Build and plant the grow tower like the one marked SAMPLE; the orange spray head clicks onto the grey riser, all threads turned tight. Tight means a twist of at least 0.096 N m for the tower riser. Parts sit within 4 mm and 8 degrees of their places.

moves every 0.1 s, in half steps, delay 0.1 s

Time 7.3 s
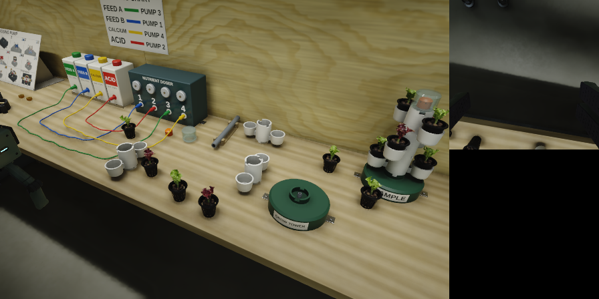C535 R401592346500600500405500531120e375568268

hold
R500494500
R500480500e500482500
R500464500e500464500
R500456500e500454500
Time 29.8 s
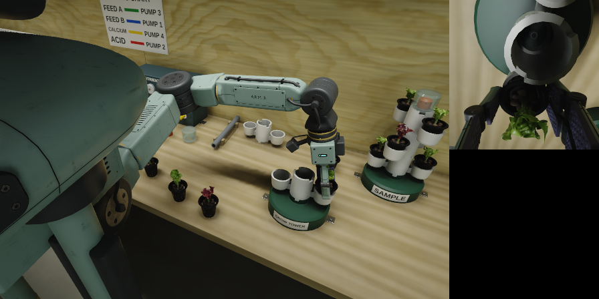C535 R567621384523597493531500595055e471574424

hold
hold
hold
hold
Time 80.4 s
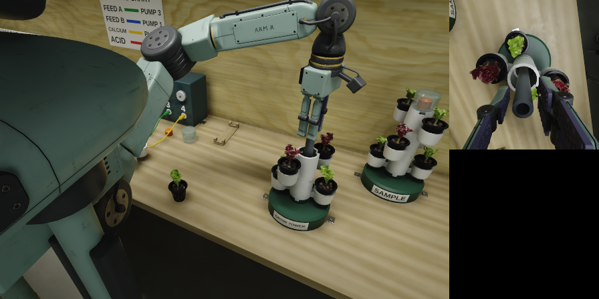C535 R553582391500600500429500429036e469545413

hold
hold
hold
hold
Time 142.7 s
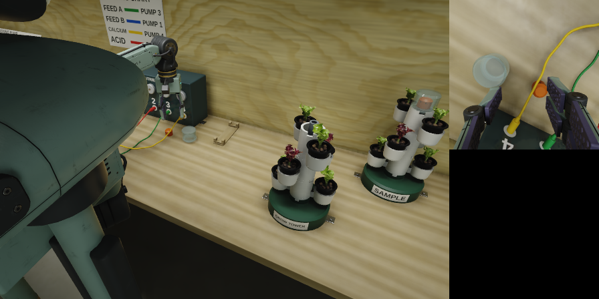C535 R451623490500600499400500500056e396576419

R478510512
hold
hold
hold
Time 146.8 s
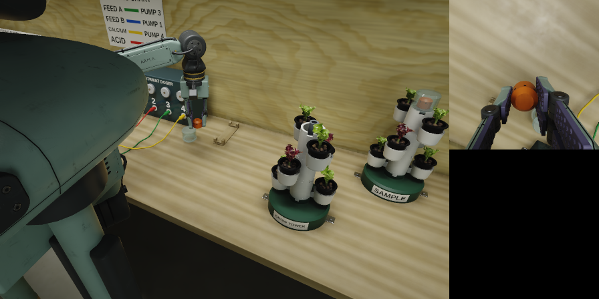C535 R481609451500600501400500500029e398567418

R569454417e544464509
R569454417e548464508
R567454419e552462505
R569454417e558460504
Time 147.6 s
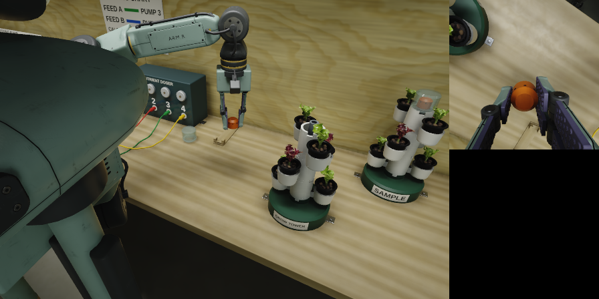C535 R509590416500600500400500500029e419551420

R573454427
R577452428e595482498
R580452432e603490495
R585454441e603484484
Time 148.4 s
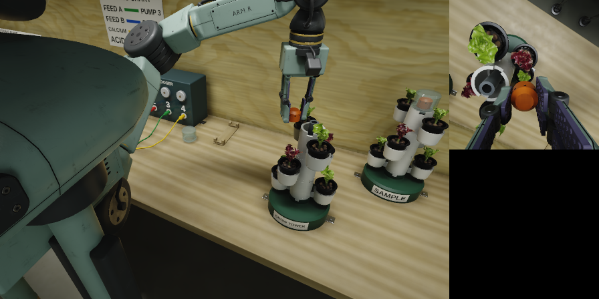C535 R544570391499600500400499500029e460542415

R553504501e546502484
R527508503
hold
hold
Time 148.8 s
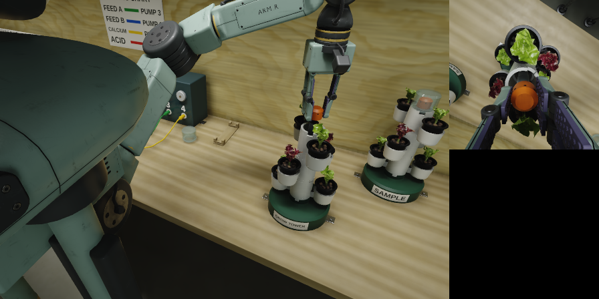C535 R554570391500600500400500500029e472542410

hold
hold
R500506500
R500510500
R500512502
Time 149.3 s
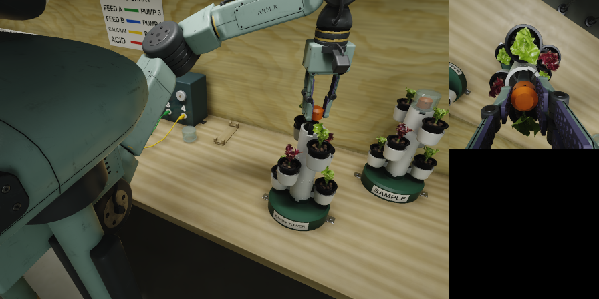C535 R553570391500600500400500500029e471542410

R500512502
R500512500
R500512500
R500512500
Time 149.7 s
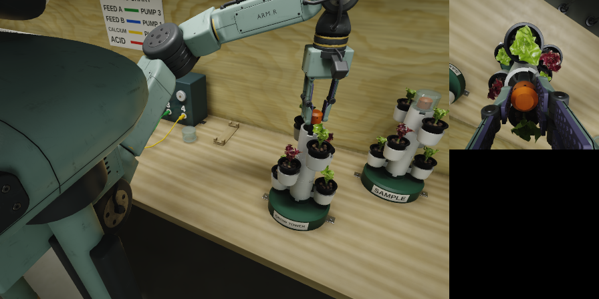C535 R554573391500600500400500500029e471543411

R500512500
R500512500
R500514500
R500516500
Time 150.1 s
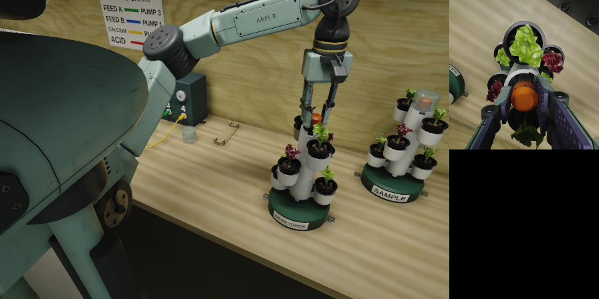C535 R554575391500600500400500500029e471544412

R500518500
R498518500
R498518500
R500524500
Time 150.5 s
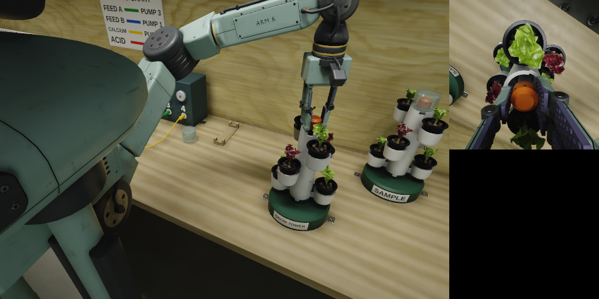C535 R554576391501600500400501500029e471545413

R500526500
R500500502
hold
hold
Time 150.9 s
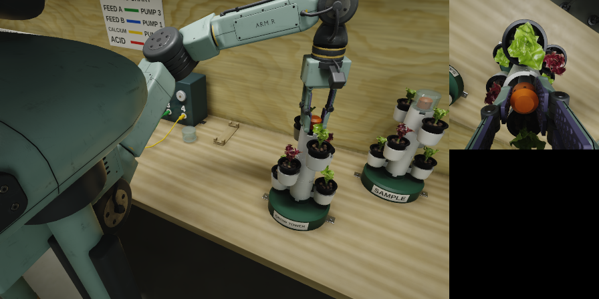C535 R554578391500600500400500500029e471545413

hold
hold
hold
R500500500
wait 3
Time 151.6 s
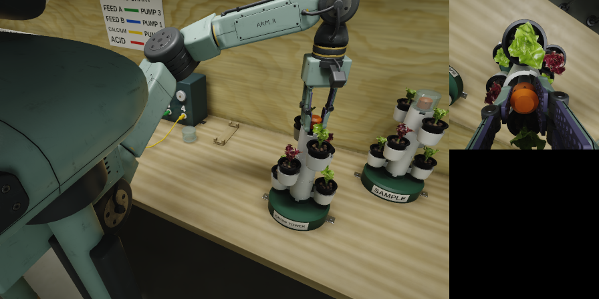C535 R554577391500600500400500500029e471545413

R500500500500500500523
hold
hold
hold
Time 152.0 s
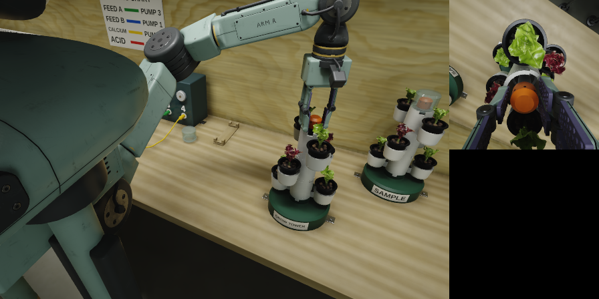C535 R554577391500600500400500500041e471545413

hold
hold
R498490500
R498466498
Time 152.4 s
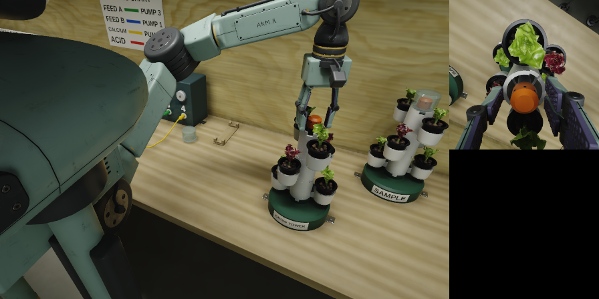C535 R554577391500600500400500500052e471545413

R483448497
R450446494
R419460502500500500530e431480512
R402484519e409494524
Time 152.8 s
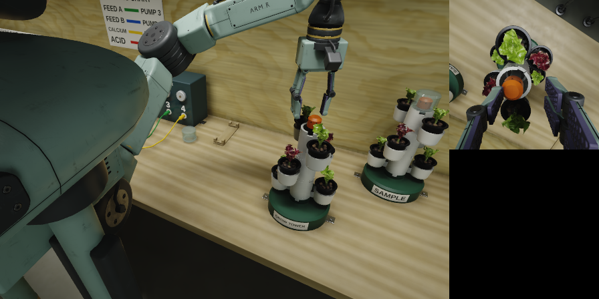C535 R547567391500600500400500500052e468542412

R403510537e404512531
R410528556e406528534
R416540569e410536532
R424546576
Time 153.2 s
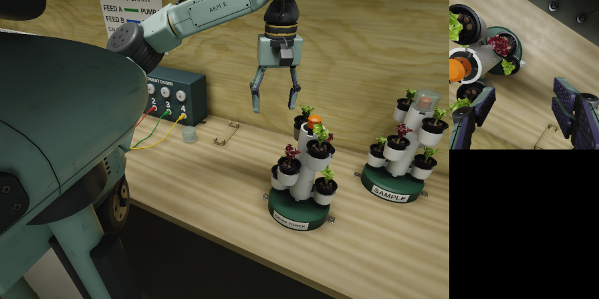C535 R528570400501600500400501500075e449543418

R428548579
R435550580
R437550580e429542512
R439552582e424520497
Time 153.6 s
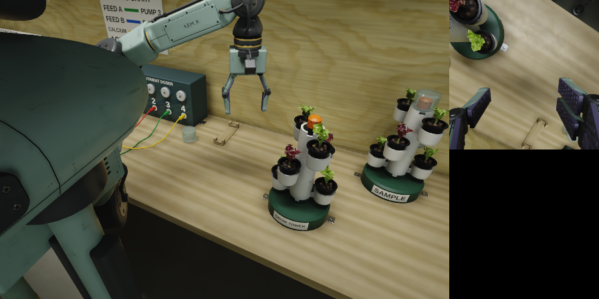C535 R514580416501600500400501500082e433553423

R439550582e430512492
R441548581e440524496
R441550581e444526495
R441552581e445512487
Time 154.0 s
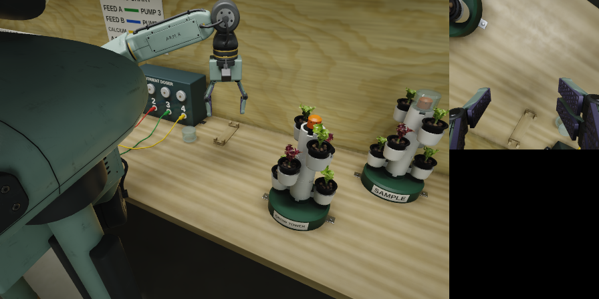C535 R501590433500600499400500500082e418558423

R439552583e449512486
R441550581e458526493
R439554583e465536498
R441552581e469532497
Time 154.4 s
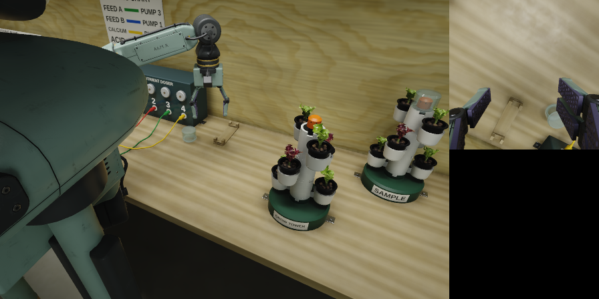C535 R489601451500600499400500500082e408563421

R441550581
R443550581
R443550581
R444548579
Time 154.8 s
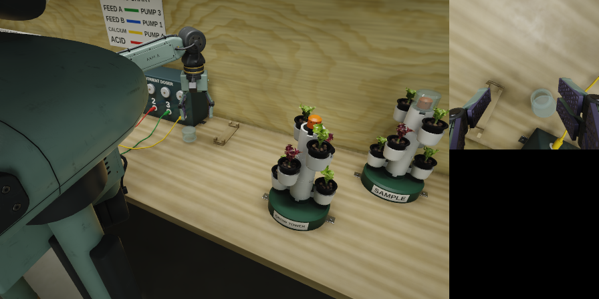C535 R477612468500600499400500500082e402570421

R453542567e494520501
R462534551
R477520532
R491508516
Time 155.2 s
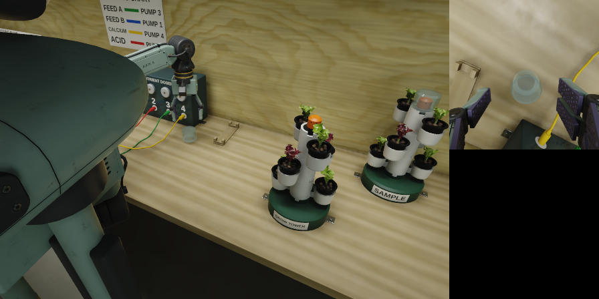C535 R467620481500600499400500500082e401575422

hold
hold
hold
hold
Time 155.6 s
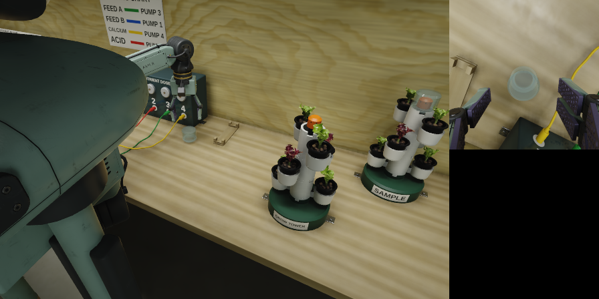C535 R467621482500600500400500500082e401576422

R501516506
R502534512
R500550514
R500558514
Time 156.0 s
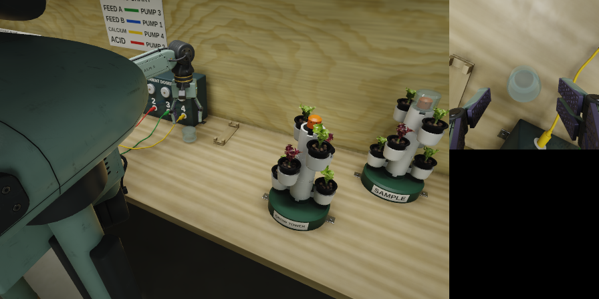C535 R467625484500600500400500500082e402578423

R499562508e498526502
R501560504
R500548500
R500534500
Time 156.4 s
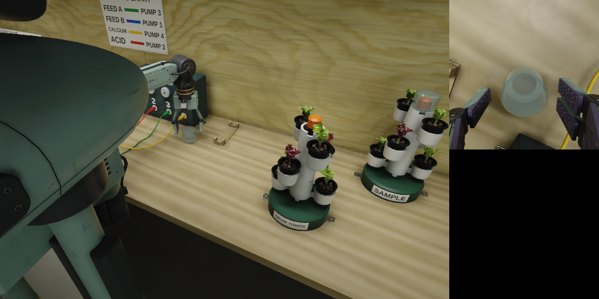C535 R467638485500600500400500500082e402584423

R500518498
hold
hold
R500498502500500500469
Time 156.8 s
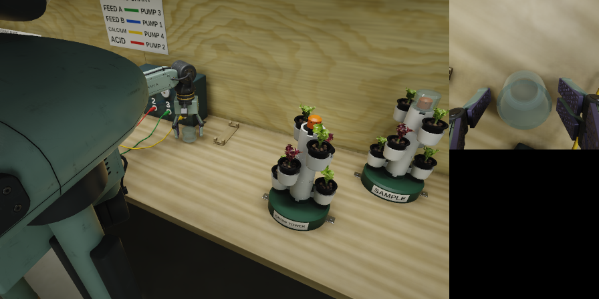C535 R467641485500600500400500500082e401587423

hold
hold
hold
hold
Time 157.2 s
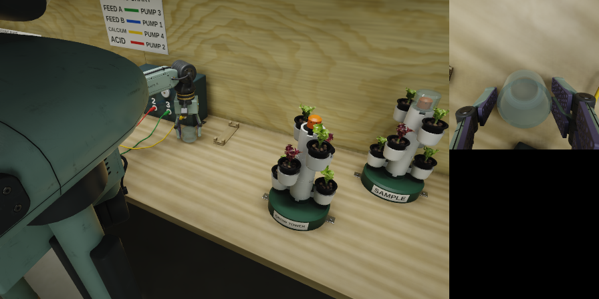C535 R467641485500600500400500500063e402586423

hold
hold
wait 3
R500478498
R501454496
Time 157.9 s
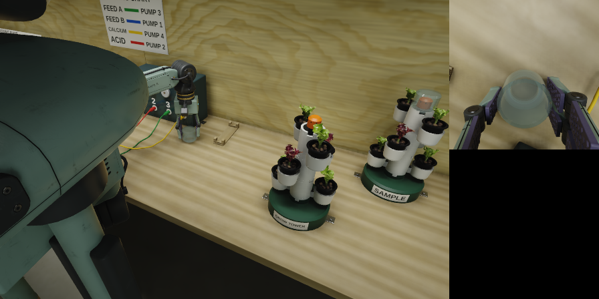C535 R467641485500600500400500500055e402586423

R514430477e499462496
R531424456e501456496
R544428438e503456495
R551438428
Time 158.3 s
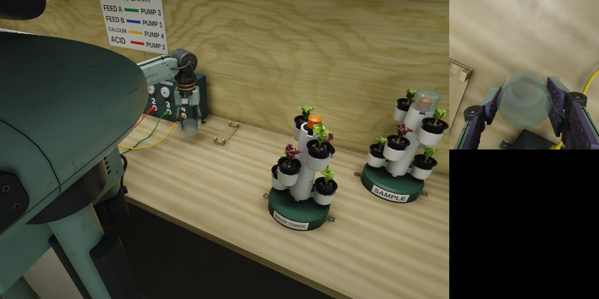C535 R470628480500600500400500500055e401580423

R556438421
R554440422
R555440419
R556440421e522462500
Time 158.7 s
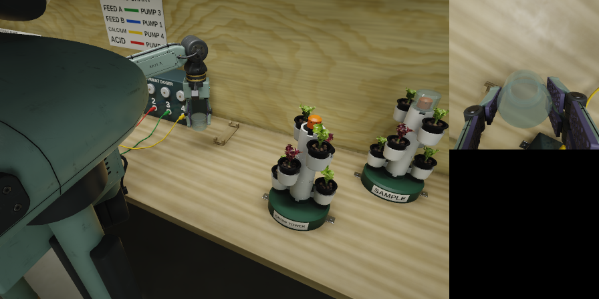C535 R481615465500600500400500500055e403573422

R557438421e526456500
R556440421e531460501
R556440421e535460500
R554442424
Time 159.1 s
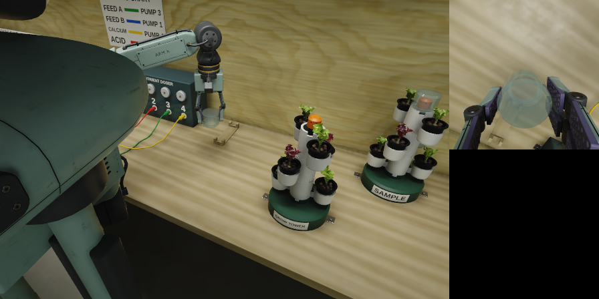C535 R492603448500600500400500500055e409564422

R554440424
R556438421
R556440421e550454494
R554442424e551452489
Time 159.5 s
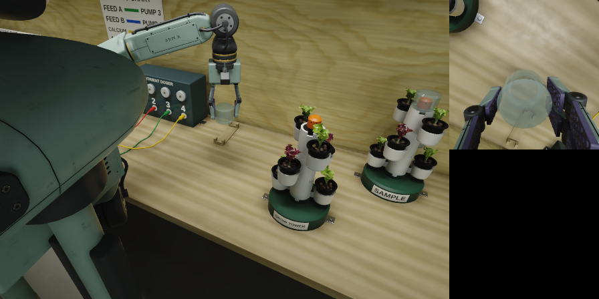C535 R503590431500600500400500500055e418556422

R558438423e557454488
R556442425e560456486
R558444425e564460485
R560444425e578480493
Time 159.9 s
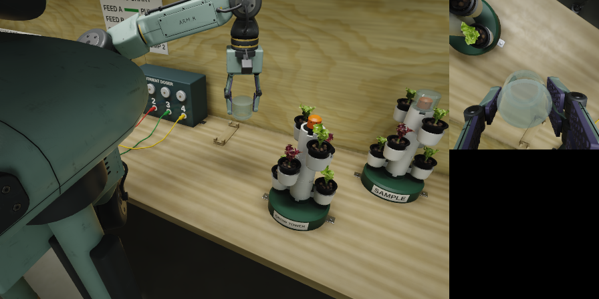C535 R515578415500600500400500500055e430546419

R564444426e586484491
R569446429e588476481
R576448432e598484479
R581458441e603490474
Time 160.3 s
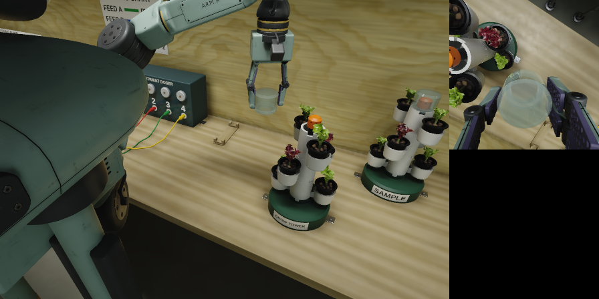C535 R528566400500600500400500500055e447541416

R591478464
R597496483
R579512497
R553520503
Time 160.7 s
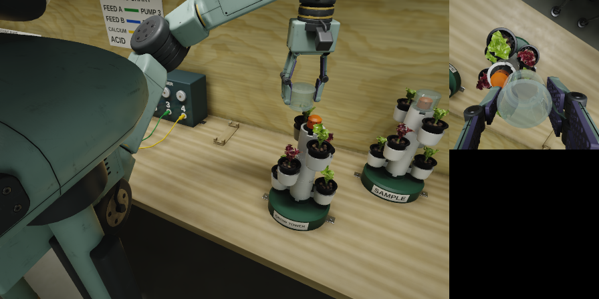C535 R546560391499600499400499500055e468539410

R525514506
R509506503
hold
hold
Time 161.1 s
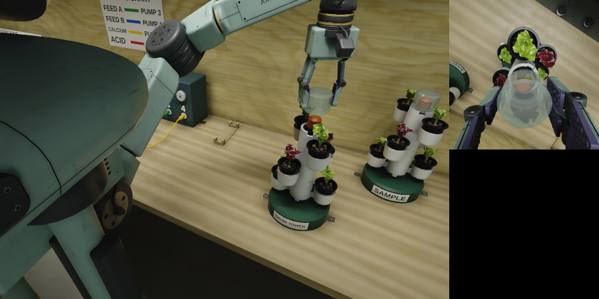C535 R553563391500600500400500500055e474541408

R500518502
R501536504
R501544504e489514516
R500540502
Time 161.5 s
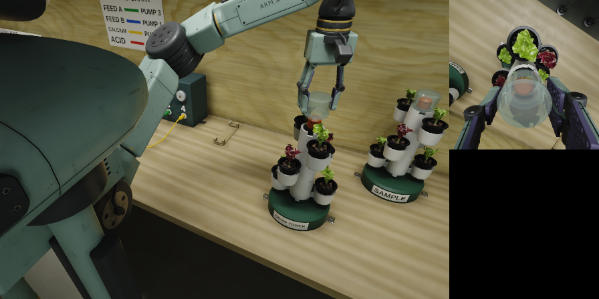C535 R554567391500600500400500500055e473543410

R500530500
R500522500
R500516500
R500512500
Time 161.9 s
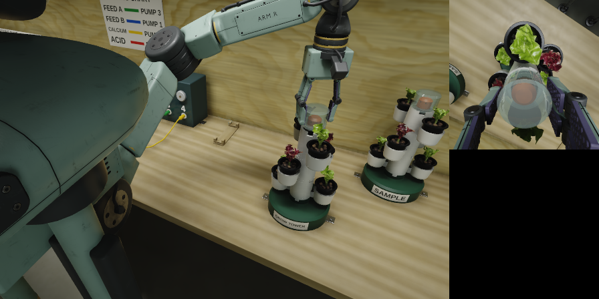C535 R554574392500600500400500500055e472545412

R500508500
hold
hold
R500500500500500500519
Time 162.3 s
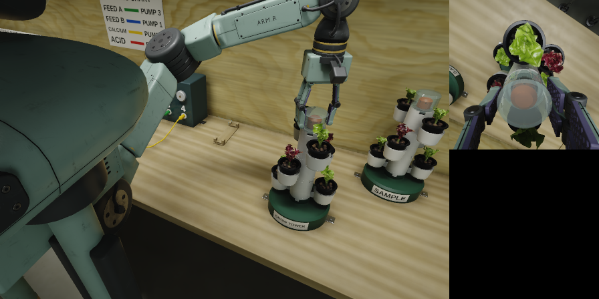C535 R554575392500600500400500500055e472546413

hold
hold
hold
hold
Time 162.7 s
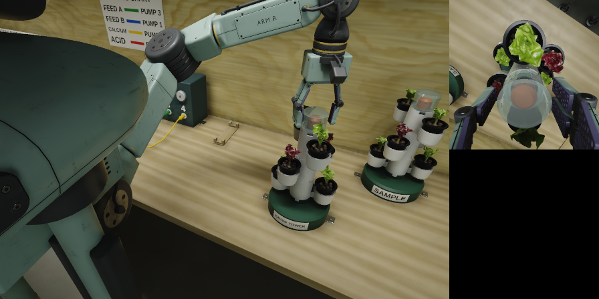C535 R554575392500600500400500500073e472546413

hold
R500496500
R498478500
R496456499
R482434491
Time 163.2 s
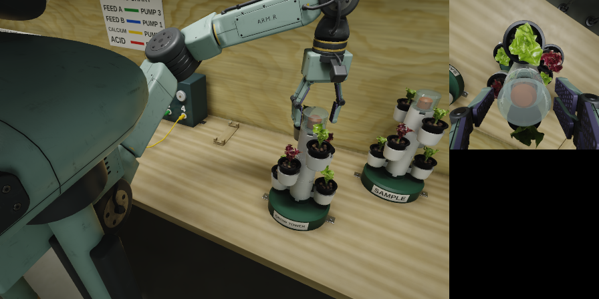C535 R553574392500600500400500500075e472545412

R465424484500500500515e481460481
R438440472e458466493
R419464463e441480508
R408488459
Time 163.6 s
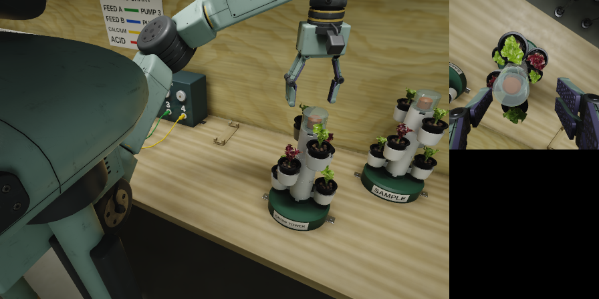C535 R546560388500600500400500500082e468539410

R405498457
R405502457
R408502459
R423504467
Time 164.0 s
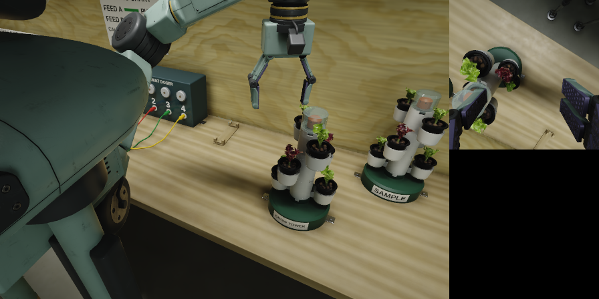C535 R527558380501600500400501500090e453538413

R443504473
R469502485
hold
R498502500
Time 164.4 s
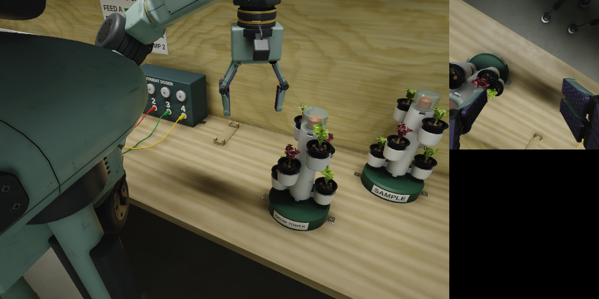C535 R515559374501600500400501500090e444538415

R500502500
hold
hold
hold
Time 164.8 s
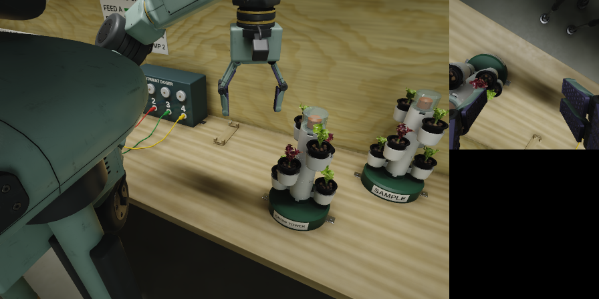C535 R514559374500600500400500500090e444538415

hold
hold
hold
hold
